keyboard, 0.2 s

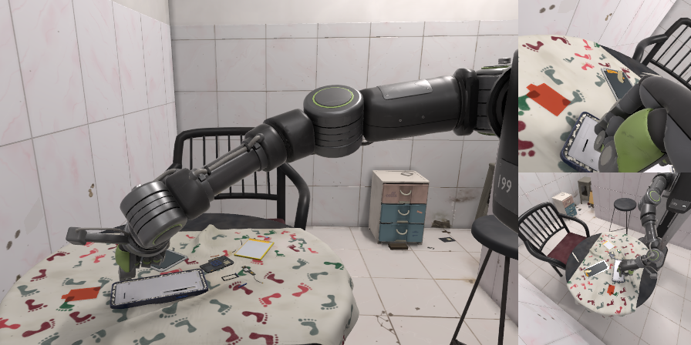R -230 333 564, -27 96 7, -25 -13 96, 0, tips 22 46 79, 20 56 111, 6 50 71, -12 46 64, -27 43 58. Camera 383, 0 26 97, 100 1 0

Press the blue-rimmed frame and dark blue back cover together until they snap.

> z36 thumb -4 -37 25 index -1 29 -3 little 1 0 0
